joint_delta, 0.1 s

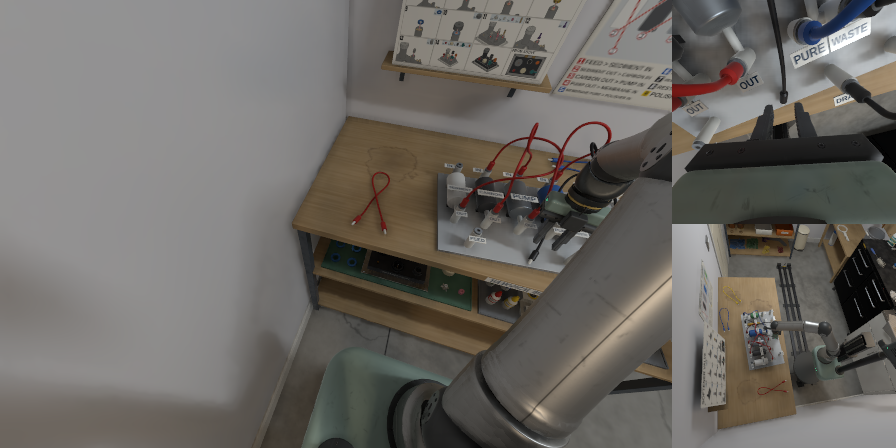R joints 18 29 -5 97 -2 62 -8, 495 -205 880, -16 -2 -99, -23 -97 5, 30. Torso joints 419. Base. Camera 2 173 1422, 56 19 -80, 32 -95 0

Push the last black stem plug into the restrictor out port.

R499501500513500479502500 B500500500
